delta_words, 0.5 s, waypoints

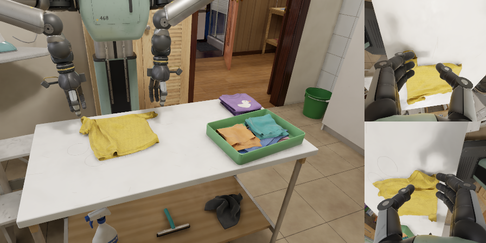R -388 488 890, 14 98 -12, -35 16 92, 45, tips 0 -32 145, 23 31 147, 0 31 147, -23 31 147. L -79 483 977, -3 98 -19, 37 -16 -91, 45, tips 0 32 145, 23 -31 147, 0 -30 147, -23 -31 147. Base. Camera 1374, 2 51 86, 100 -3 0

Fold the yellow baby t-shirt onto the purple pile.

R right 42 up 22 near 71 tipaway 2 ccw 2 tipleft 6 open 9t500494500i500505500m500506500r500505500 L right 5 up 23 near 65 tipaway 6 ccw 1 tipright 3 open 9t500505500i500495500m500495500r500495500 B500500500
